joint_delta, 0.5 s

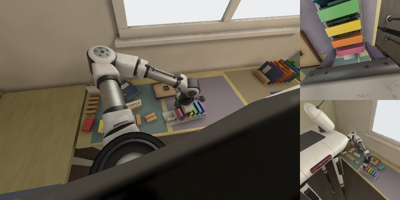R joints -9 100 105 129 -89 -73 -24, 460 -296 68, 0 1 -100, -100 10 0, 88. Torso joints 634. Base. Head -20 56. Camera 236 -25 648, 52 -19 -83, -35 -94 0

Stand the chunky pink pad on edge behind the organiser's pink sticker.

R454562377506376444543512
